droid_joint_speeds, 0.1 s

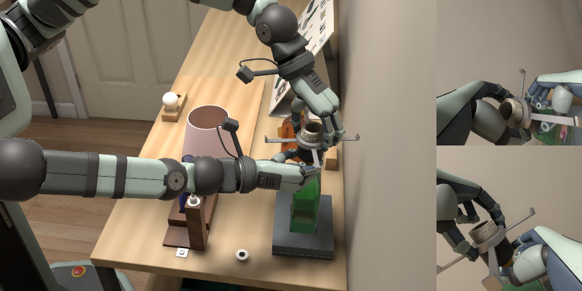R joints 90 -17 47 45 -7 23 30, 662 243 988, 25 95 -21, 97 -25 -1, 16, tips 12 19 105, 12 59 106, 5 37 62, -8 34 55. L joints 129 0 -24 69 -37 -20 -1, 665 248 1035, 1 0 -100, -96 30 -1, 51, tips 12 -7 104, 20 -70 105, 5 -70 105, -9 -36 46. Torso joints 726. Base. Camera 829 -372 1545, -38 67 -64, 89 46 -5

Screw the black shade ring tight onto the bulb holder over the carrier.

[0.01, 0.00, 0.00, 0.01, 0.00, 0.01, 0.00, 0.99, 0.010, 0.120, -0.027, 0.018, -0.111, -0.036, 0.000, 0.000, -0.031, 0.000, -0.004, -0.023, 0.11, 0.02, 0.01, -0.08, -0.03, -0.18, 0.06, 0.32, 0.000, 0.030, 0.000, 0.000, -0.021, 0.000, 0.000, -0.022, 0.000, 0.000, 0.000, 0.000, 0.000, 0.000, 0.000, 0.00]
